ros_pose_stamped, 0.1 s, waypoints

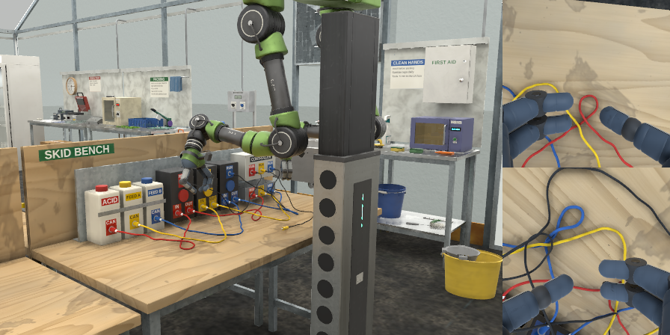R 315 -224 164, -2 3 -100, -74 67 3, 23, tips 0 -20 129, 12 20 131, -12 20 131. L 261 333 203, -26 0 -97, 0 100 0, 24, tips 0 21 130, 12 -20 130, -12 -20 130. Base. Camera -920 1420 546, 65 -74 -16, -75 -66 0
right_pose: {position: {x: 0.3148, y: -0.2235, z: 0.1637}, orientation: {x: 0.403, y: -0.915, z: -0.016, w: 0.001}}
right_gripper: {position: 0.0231}
right_thumb: {thumb_x: 0.0000, thumb_y: -0.0204, thumb_z: 0.1289}
right_index: {index_x: 0.0115, index_y: 0.0197, index_z: 0.1310}
right_middle: {middle_x: -0.0115, middle_y: 0.0198, middle_z: 0.1308}
left_pose: {position: {x: 0.2614, y: 0.3334, z: 0.2034}, orientation: {x: 0.000, y: -0.992, z: 0.001, w: 0.129}}
left_gripper: {position: 0.0240}
left_thumb: {thumb_x: 0.0000, thumb_y: 0.0210, thumb_z: 0.1297}
left_index: {index_x: 0.0115, index_y: -0.0200, index_z: 0.1305}
left_middle: {middle_x: -0.0115, middle_y: -0.0202, middle_z: 0.1305}
base: {forward: 0.0000, left: 0.0000, turn_left: 0.000}

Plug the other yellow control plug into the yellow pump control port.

right_pose: {position: {x: 0.2513, y: -0.1359, z: 0.1412}, orientation: {x: 0.587, y: -0.809, z: -0.024, w: 0.013}}
right_gripper: {position: 0.0235}
right_thumb: {thumb_x: 0.0000, thumb_y: -0.0206, thumb_z: 0.1290}
right_index: {index_x: 0.0115, index_y: 0.0206, index_z: 0.1309}
right_middle: {middle_x: -0.0115, middle_y: 0.0206, middle_z: 0.1307}
left_pose: {position: {x: 0.2617, y: 0.3330, z: 0.2035}, orientation: {x: -0.002, y: -0.992, z: -0.002, w: 0.122}}
left_gripper: {position: 0.0239}
left_thumb: {thumb_x: 0.0000, thumb_y: 0.0207, thumb_z: 0.1294}
left_index: {index_x: 0.0115, index_y: -0.0198, index_z: 0.1304}
left_middle: {middle_x: -0.0115, middle_y: -0.0205, middle_z: 0.1312}
